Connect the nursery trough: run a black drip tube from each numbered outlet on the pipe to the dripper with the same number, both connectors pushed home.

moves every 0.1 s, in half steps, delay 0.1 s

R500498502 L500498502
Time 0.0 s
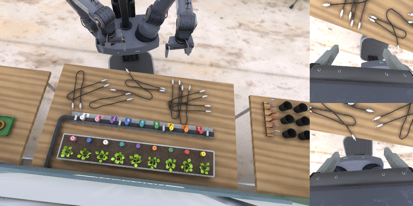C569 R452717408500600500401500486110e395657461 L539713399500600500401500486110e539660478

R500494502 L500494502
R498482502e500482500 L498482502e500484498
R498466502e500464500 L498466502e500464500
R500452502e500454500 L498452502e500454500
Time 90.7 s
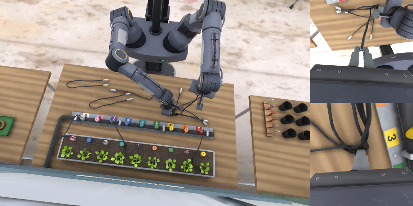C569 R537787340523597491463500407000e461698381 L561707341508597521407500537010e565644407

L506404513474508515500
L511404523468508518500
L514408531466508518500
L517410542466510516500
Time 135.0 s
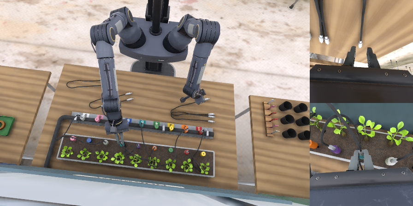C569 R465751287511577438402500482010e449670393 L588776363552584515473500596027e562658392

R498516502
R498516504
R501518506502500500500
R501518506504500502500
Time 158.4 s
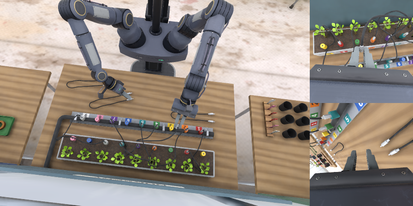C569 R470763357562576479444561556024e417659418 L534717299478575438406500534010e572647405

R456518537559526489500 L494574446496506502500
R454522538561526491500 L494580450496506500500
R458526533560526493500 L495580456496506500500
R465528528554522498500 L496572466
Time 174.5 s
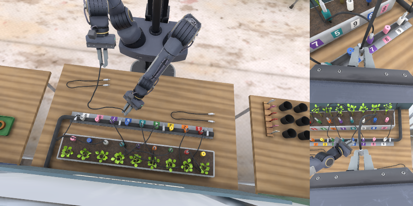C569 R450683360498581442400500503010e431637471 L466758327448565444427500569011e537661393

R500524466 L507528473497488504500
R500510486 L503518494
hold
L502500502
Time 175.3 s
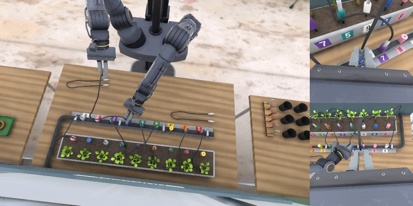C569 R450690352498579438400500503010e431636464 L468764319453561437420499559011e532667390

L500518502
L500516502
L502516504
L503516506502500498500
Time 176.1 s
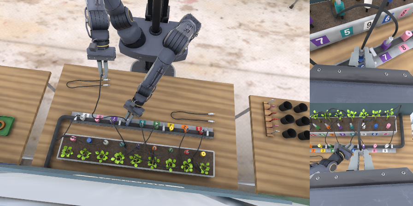C569 R450690352498579438400500503010e431636464 L468769319453561436419500559011e531671388

L507532511
L508544513507502495500
R502498500 L510554515511502493500
L510548517
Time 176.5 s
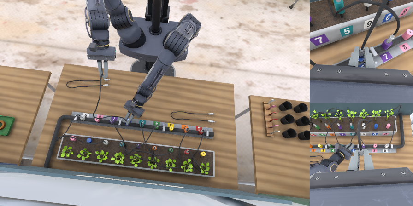C569 R450690352498579438400500503010e431636464 L468770319453560436419500559011e531672387

L510546517
L507530511509500495500
L505516507506500497500
L505512507
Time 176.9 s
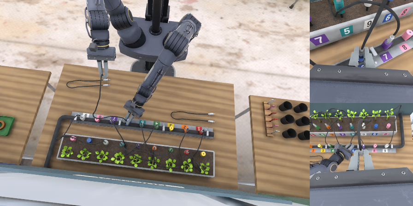C569 R450690352498579438400500503010e431636464 L468770319453560436419500559011e531672386

hold
hold
hold
L502504504502500498500
L502496502500500500513
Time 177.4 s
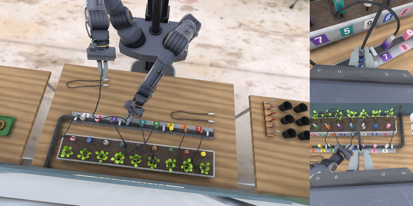C569 R450690352498579438400500503010e431636464 L468770319453560436419500559011e531672387

hold
hold
hold
L502496502
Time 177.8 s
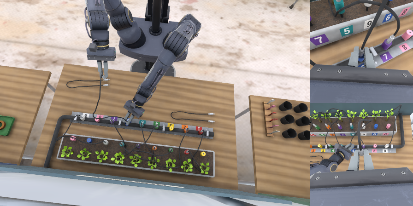C569 R450690352498579438400500503010e431636464 L468770319453560436419500559019e531672387

hold
L504496503
L522482517
L546468533e545462509
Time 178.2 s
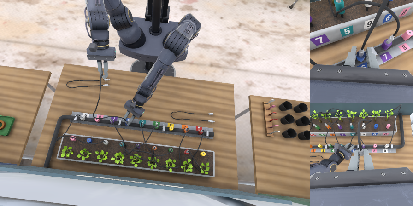C569 R450690352498579438400500503010e431636464 L468770319453561436419500559024e531671387

L582462543498504496500e576452509
R502500500 L610466545493508493500e596452511
R494502481498500500500 L626474539488514485500e604458514
R481506460498502500500 L631482533485520480500
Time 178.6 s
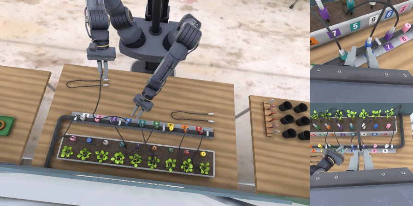C569 R450690352498579438400500503010e431636464 L484763327453560436421503561024e546661390

R469518439496502500500 L632488527483522476500
R461530424494502501500 L634494524485524474500
R458540420494504501500 L632498523496522464500
R461546424494504501500 L629500517508518453500
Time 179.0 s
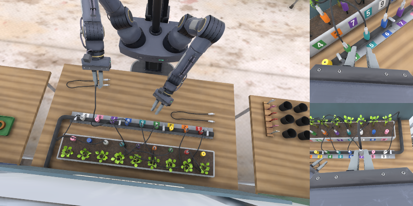C569 R443694339497577437400500504010e432637453 L513760333453561436434524571024e569655394

R461552428494504501500 L620502514522516445500
R461556430494504501500 L610506511533514442500
R461562430494504501500 L604506510539514439500
R464564432494502501500 L598506508539514441500
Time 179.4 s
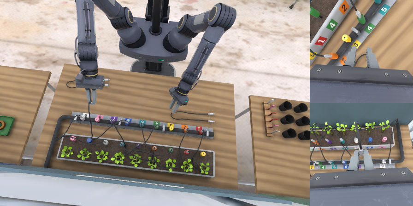C569 R435705323495575434400500507010e431641437 L538761336473583451456534583024e576648405

R466566436494502501500 L591506507540516443500
R469570439494504501500 L588508508540516443500
R471572443494504501500 L585512506535518441500
R474576447494502501500 L589516505533518440503
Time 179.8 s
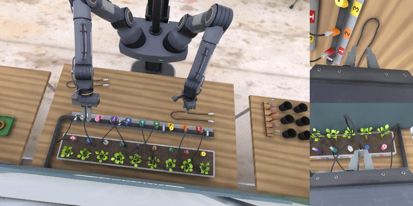C569 R428720308493573432400499509010e430649421 L559763338508598479479522595024e572649402

R476578450494502501500 L591520507529518438500
R479582456 L595524507524516435500
R486574465496502500500 L583528504517508442500
R491566475 L569532504512504448500
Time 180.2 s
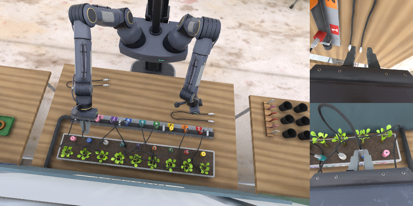C569 R422737297492571430401500511010e429660408 L579767339549587497498505600027e560657392

R496548484 L547532503504500465500
R497530494 L524528501500498482500
R500514500 L512518503
hold
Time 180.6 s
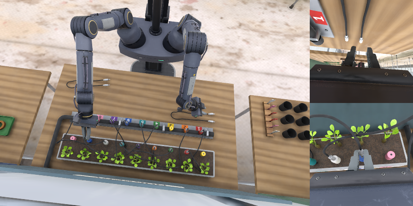C569 R420749292492570429401500511010e429667402 L590774340570571501499500600027e550668384

R502498502
hold
hold
hold
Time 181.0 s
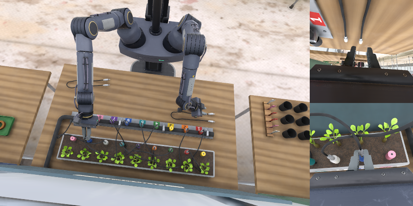C569 R420750292491570429401500511010e429668401 L590775340571571501499500600027e550669383

hold
hold
hold
hold
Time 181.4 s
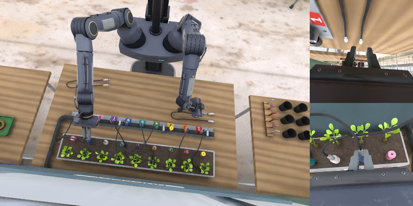C569 R421750292491570429401500511010e429668401 L590775340571571501499500600027e550669383

R500508504
R500516504
R500518504
R500518502
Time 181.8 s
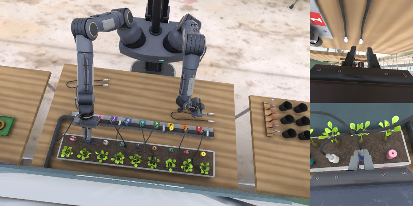C569 R420752292492570429401500511010e429668401 L590775340571571501499500600027e550669383

R500518504
R501518506502500500500
hold
hold
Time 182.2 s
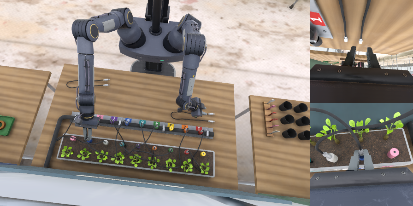C569 R420755292492569428401500511010e429670399 L590775340571571501499500600027e550669383

hold
R503522508506500499500
R503536510508500499500
R503548512510500497500
R504560516512500497500
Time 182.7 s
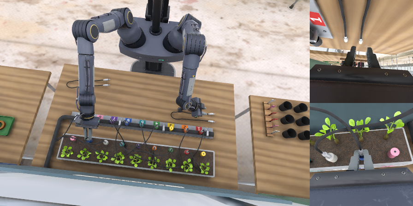C569 R420755292491569428401500511010e429670399 L590775340571571501499500600027e550669383

R504558516514500498500
R504550516
R501532512512500499500
R501514508508500499500
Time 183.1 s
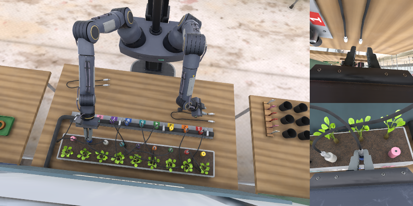C569 R420757292491568428401500512010e430671398 L590775340571571501499500600027e550669383

R501510506506500499500
hold
hold
hold
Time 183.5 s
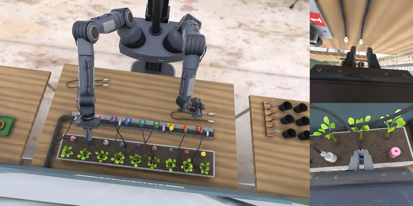C569 R420757292492569428401500511010e429671399 L590775340571571501499500600027e550669383

R502502504502500500500 L518508502
R502496502500500500514 L538518501500498500500
R502494502 L551528502
L553534502498498500500
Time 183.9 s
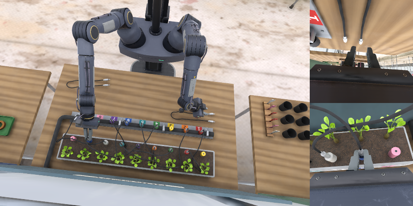C569 R420757292492569428401500512010e430671399 L594777340571571501498500600027e551670382

L545536503
L530532502
L516524502
L506514501
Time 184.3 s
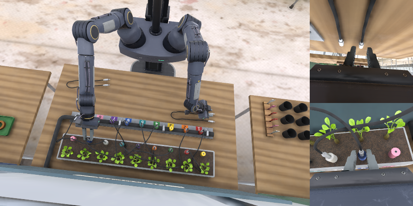C569 R421756292492569428401500512024e430670399 L603784340571571502497500600027e555676379

L502506500
hold
hold
L500498502500500500473
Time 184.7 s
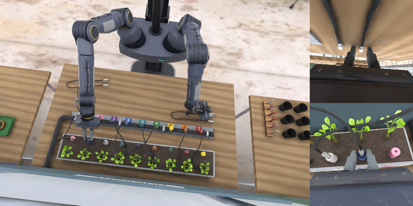C569 R421756292492569428401500512024e430670399 L604786339571571502497500600027e555677378

hold
hold
L500500502
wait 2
R500498502
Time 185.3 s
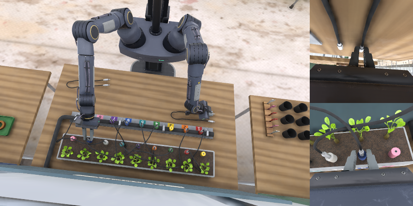C569 R421756292492569428401500512024e430670399 L604786339571571502497500600010e555677378

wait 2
R503478524 L498468504498500502500
R508456549 L497432506497498504500
R513436579 L495398511488496516500
R522432598500498500500 L490380515481494524500
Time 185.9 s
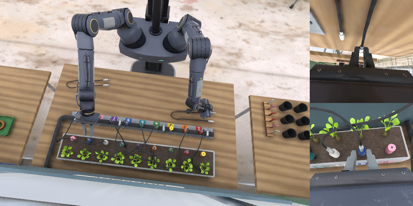C569 R422750299492569428401500511024e430665403 L603777340569573500497503600010e556671381

R537440608504488500500 L484376522478490533500
R551454611506474499500 L479380527476488537500
R565468607508464499500 L474380531473484544500
R580478597508458499504 L468382536474482549500
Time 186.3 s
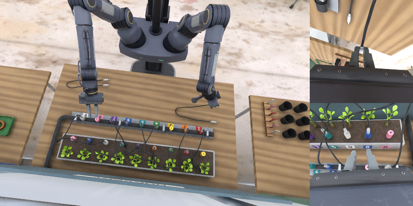C569 R430739322501571430400500499024e429649422 L599751345549587490487518597010e570648404

R595488587508454499500 L465384540474480553500
R604494578506452499508 L461384543477478557500
R611498571502452498500 L457382547479474559500
R617500567500452496513 L454380550483470560500
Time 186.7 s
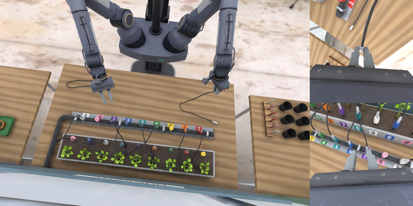C569 R451736340524574437406501466030e418647437 L591725353513596477462526589010e584637434

R616500559500456496500 L452386550489468556500
R619502552500456496504 L452384550494468551500
R623502550497458494500 L452382550499466538500
R622504546495460493500 L453382546505464524500
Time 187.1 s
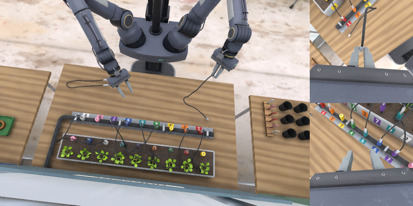C569 R476737352544573448422503437041e414650438 L581700364483593468435513575011e591637459

R622502542493462493500 L457378541508464515500
R621502538493462493503 L464378537508466513500
R623502536493464491500 L475388527505476509500
R621502532491466491500 L484404518505484505500
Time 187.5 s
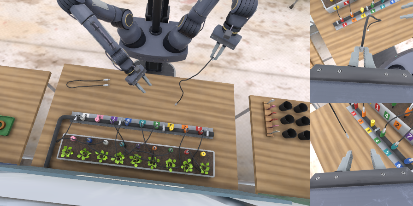C569 R503738361562568460443503418044e415654427 L573674373480592467418502557011e593639467

R610500527491470491500 L491426509
R591498523493476493500 L497452504
R569498518495484495500 L498474502
R544498511498492498500
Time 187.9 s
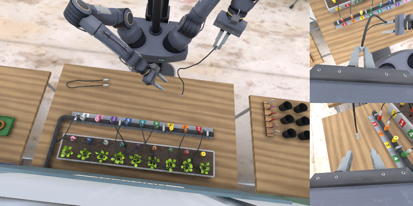C569 R525738366573562470461501408044e422659413 L571660374480593468415500553011e593638464

R521498506
hold
hold
hold
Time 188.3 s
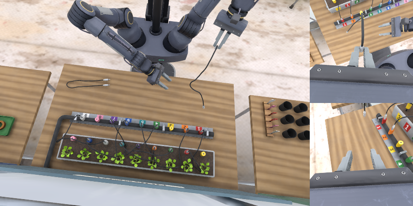C569 R529738367573562471463500407044e427659411 L571660374480593468415500553011e593638463

hold
hold
R498500502 L498498502
L496498502
